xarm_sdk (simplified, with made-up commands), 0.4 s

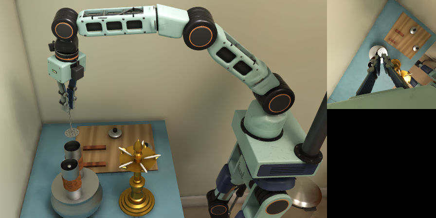R 692 -19 416, 10 -8 -99, -62 -79 0, 10. Base. Camera 511 828 1053, -12 -78 -61, -99 10 6
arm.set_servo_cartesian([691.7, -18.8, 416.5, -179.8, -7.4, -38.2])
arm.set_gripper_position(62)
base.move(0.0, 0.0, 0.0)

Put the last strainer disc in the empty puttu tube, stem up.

arm.set_servo_cartesian([692.9, 10.3, 396.0, -179.7, -6.8, -38.2])
arm.set_gripper_position(3)
base.move(0.0, -0.1, 0.0)
